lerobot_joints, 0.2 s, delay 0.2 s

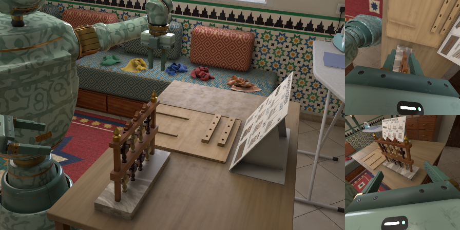R joints 88 76 -81 131 -69 27 -42, 462 -158 264, 36 88 -33, 93 -38 0, 110. L joints 125 82 -83 125 -125 145 105, 356 344 314, 1 -1 -100, 91 42 0, 35. Torso joints 280. Base. Camera 1219 -505 752, -60 66 -46, 72 69 6
{"right_j1.pos": 87.9, "right_j2.pos": 75.7, "right_j3.pos": -81.4, "right_j4.pos": 130.5, "right_j5.pos": -68.8, "right_j6.pos": 26.9, "right_j7.pos": -42.0, "right_grip.pos": 100, "left_j1.pos": 124.7, "left_j2.pos": 81.8, "left_j3.pos": -83.2, "left_j4.pos": 125.3, "left_j5.pos": -125.2, "left_j6.pos": 144.8, "left_j7.pos": 105.4, "left_grip.pos": 32, "t1.pos": 280.5, "forward.pos": 0.0, "left.pos": 0.0, "turn_left.pos": 0.0}

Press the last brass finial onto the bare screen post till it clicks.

{"right_j1.pos": 87.9, "right_j2.pos": 75.7, "right_j3.pos": -81.4, "right_j4.pos": 130.5, "right_j5.pos": -68.9, "right_j6.pos": 26.8, "right_j7.pos": -42.0, "right_grip.pos": 100, "left_j1.pos": 124.8, "left_j2.pos": 82.0, "left_j3.pos": -83.5, "left_j4.pos": 125.2, "left_j5.pos": -125.5, "left_j6.pos": 145.1, "left_j7.pos": 104.8, "left_grip.pos": 32, "t1.pos": 280.5, "forward.pos": 0.0, "left.pos": 0.0, "turn_left.pos": 0.0}
